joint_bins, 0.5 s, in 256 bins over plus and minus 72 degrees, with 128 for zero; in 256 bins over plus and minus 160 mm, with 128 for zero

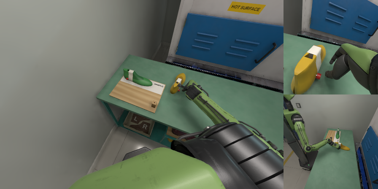R joints -12 48 104 -60 89, 467 -481 42, 37 -3 -93, 48 -85 22, 15, tips 15 26 125, 15 68 125, 7 44 74, -10 40 66. Torso joints 703. Base. Camera 118 -23 657, 53 -18 -83, -31 -95 0

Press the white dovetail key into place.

133 124 121 133 135 40 128 128 128 128 128 128 128 128 128 128 128 128 128 128 128 128
